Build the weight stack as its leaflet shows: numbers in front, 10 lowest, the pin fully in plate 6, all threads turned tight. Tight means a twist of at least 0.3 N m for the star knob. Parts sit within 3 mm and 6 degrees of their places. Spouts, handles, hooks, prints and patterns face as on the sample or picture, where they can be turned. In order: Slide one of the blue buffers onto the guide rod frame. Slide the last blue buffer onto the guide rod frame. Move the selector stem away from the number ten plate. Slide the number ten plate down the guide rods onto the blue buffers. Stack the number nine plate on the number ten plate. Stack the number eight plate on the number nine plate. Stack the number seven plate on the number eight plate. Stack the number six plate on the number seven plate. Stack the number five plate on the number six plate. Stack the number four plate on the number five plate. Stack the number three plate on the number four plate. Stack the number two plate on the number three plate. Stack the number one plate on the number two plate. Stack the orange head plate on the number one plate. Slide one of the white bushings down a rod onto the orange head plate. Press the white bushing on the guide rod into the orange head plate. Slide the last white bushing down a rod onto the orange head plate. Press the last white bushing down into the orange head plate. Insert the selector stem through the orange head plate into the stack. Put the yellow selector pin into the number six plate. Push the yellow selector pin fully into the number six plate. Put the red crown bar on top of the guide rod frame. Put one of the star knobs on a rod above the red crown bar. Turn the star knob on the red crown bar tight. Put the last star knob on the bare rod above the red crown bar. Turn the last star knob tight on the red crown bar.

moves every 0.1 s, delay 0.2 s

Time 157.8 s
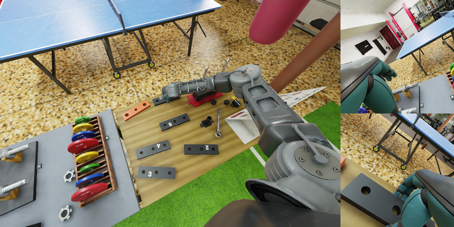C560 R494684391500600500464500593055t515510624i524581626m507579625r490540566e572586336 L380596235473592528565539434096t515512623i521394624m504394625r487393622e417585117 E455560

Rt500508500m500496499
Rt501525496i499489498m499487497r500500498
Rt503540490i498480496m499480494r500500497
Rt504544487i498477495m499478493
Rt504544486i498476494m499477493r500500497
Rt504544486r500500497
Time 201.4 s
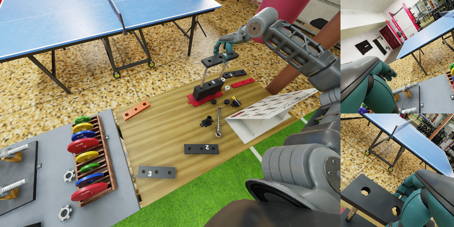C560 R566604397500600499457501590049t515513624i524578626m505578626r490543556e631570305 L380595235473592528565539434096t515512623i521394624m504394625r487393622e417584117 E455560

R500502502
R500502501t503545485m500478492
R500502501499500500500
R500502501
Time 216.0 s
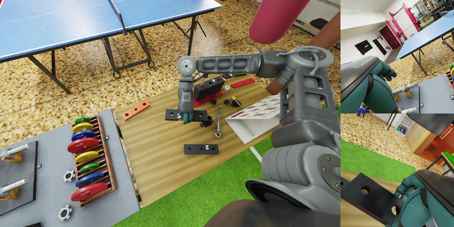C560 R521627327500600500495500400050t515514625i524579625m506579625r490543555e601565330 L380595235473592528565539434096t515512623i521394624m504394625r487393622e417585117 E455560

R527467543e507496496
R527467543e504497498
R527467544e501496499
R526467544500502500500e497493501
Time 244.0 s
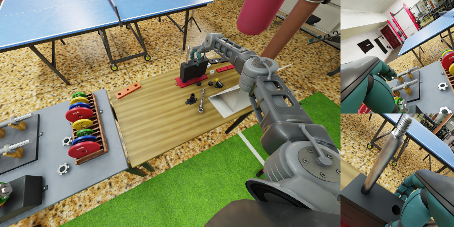C560 R545646442501600498458502591049t515514625i524578625m507579625r490543556e577579337 L380596235473592528565539434096t515512623i521394624m504394625r487393622e417585117 E455560

hold
hold
hold
R500496501
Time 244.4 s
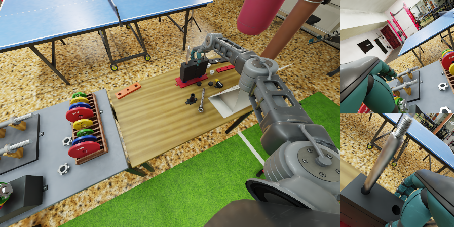C560 R545646442501600498458502591049t515514625i524578625m507579625r490543556e578579337 L380597235473592528565539434096t515512623i521394624m504394625r487393622e418585117 E455560

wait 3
Rt503544486i498478496m499479494
R500499502t501522496i499489499m499490498
Rt500499500i500501500m500499500
Rt500498500i500502500m500502500
Rt500497500i500505500m500505500
Rt500492499i500509500m500509500r500499503
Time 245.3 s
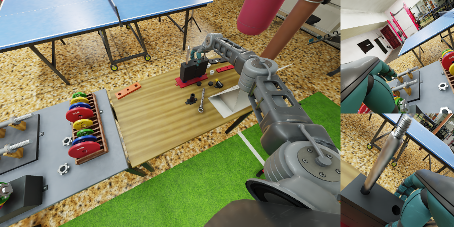C560 R545646442500600498458502591051t515513625i523579626m506579625r490543556e577579337 L380597235473592528565539434096t515512623i521394624m504394625r487393622e417585117 E455560

Rt500494499i500505500m500506500r500499505
Rt500498500i500501500m500501500r500499506
R500501499t500502501r500499506
Rt500503501r500499505
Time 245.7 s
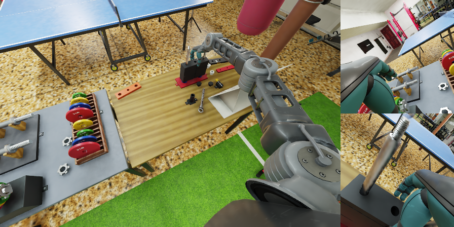C560 R545645443500600498458502591066t515505624i524587626m507587625r490542558e577579337 L380597235473592528565539434096t515512623i521394624m504394625r487393622e418585117 E455560

Rt500503500r500499504
hold
hold
hold
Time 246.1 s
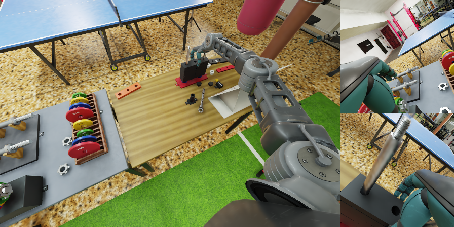C560 R545646442501600498458502591063t515507625i524585626m506585625r490541565e577579337 L380597235473592528565539434096t515512623i521394624m504394625r487393622e417585117 E455560

Rt500498500i500502500m500502500
R500494500t499494500i500505500m500505500
R500485500
R500472501
R501460501t500499500
R500450501
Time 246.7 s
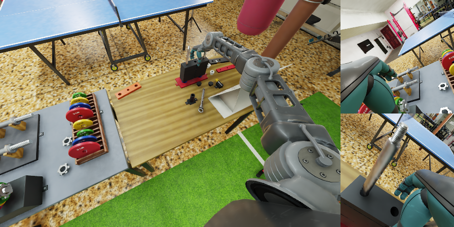C560 R545643442501600498458502591070t515504625i524589626m507589626r490540566e579577337 L380597235473592528565539434096t515512623i521394624m504394625r487393622e418585117 E455560

R500446501
R500446500
R500446500
R500447500
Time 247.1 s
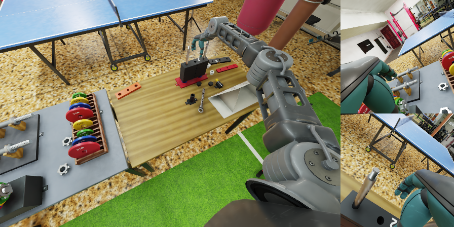C560 R545625443501600499458502591072t515503625i524590626m507590625r490540566e583570336 L380597235473592528565539434096t515512623i521394624m504394625r487393622e417585117 E455560

R499450500e493478501
R500458500
R500468500
R500482499
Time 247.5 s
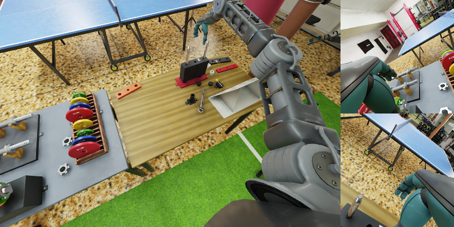C560 R545603443500600498458502591072t515503625i524590626m507590625r490540566e582562337 L380597235473592528565539434096t515512623i521394624m504394625r487393622e418585117 E455560

R499492499
hold
hold
hold
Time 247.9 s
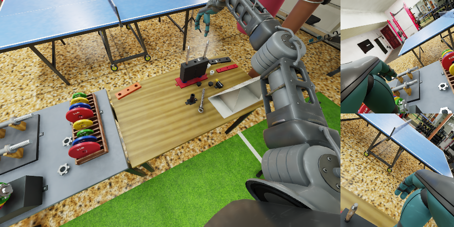C560 R545594443501600498458502591072t515503625i524590626m507590625r490540566e580559337 L380597235473592528565539434096t515512623i521394624m504394625r487393622e418585117 E455560

hold
R500501500
R500502499
hold
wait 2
